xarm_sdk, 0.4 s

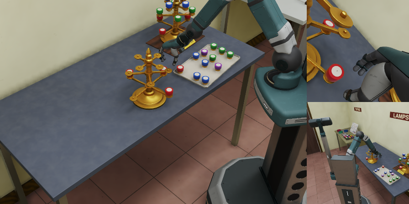R 467 -354 134, 3 -1 -100, 72 -69 3, 45, tips 16 17 124, 24 77 125, 6 77 125. Base. Camera 755 1187 1240, -10 -74 -66, -99 14 0
arm.set_servo_cartesian([466.8, -354.4, 134.3, 178.4, -0.7, 46.4])
arm.set_gripper_position(402)
arm.move_thumb(15.7, 16.8, 124.1)
arm.move_index(23.8, 77.1, 125.2)
arm.move_middle(6.5, 77.4, 124.7)
base.move(0.0, 0.0, 0.0)

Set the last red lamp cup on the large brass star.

arm.set_servo_cartesian([409.4, -408.0, 95.5, 178.8, 13.1, 56.8])
arm.set_gripper_position(390)
arm.move_thumb(15.6, 17.6, 124.1)
arm.move_index(23.7, 76.4, 125.2)
arm.move_middle(6.5, 76.8, 124.7)
base.move(-0.1, 0.0, 0.0)
